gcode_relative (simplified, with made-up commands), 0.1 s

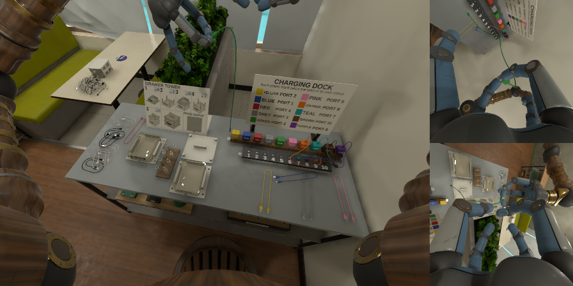R 621 -96 779, 0 71 -71, 71 50 50, 56, tips 0 -38 179, 38 0 179, 0 38 178, -38 0 179. L 623 9 671, 0 -73 -69, 100 0 0, 8, tips 0 13 164, 115 0 177, 0 -15 164, -116 0 177. Base. Head 0 54. Camera 112 -1 886, 58 0 -81, 0 -100 0

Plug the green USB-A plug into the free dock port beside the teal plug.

T1 G91 G1 X0.1 Y13.2 Z-13.7 A0.0 B0.0 C0.0 S56.1
T2 G91 G1 X0.6 Y0.4 Z0.0 A0.0 B0.0 C0.0 S0.0
T2 M100 (thumb) 0.0 2.5 2.0
T2 M100 (middle) 0.0 -3.0 3.0
T2 M100 (ring) 0.9 0.0 -0.1
